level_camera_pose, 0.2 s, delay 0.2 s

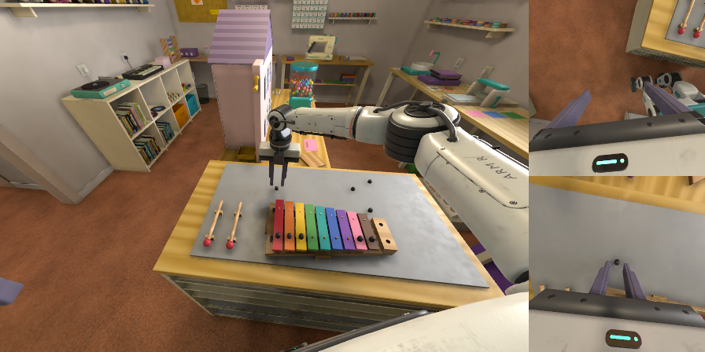R 49 485 469, 0 100 0, 99 0 -10, 30. L -415 277 44, 0 100 0, 97 0 24, 128. Base. Head -14 44. Camera 537, 0 69 72, 100 0 0
R512621367500600500599500490030 L396569261500600500597500524128 B500500500 E500500

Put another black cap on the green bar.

R512624368500600500599500490030
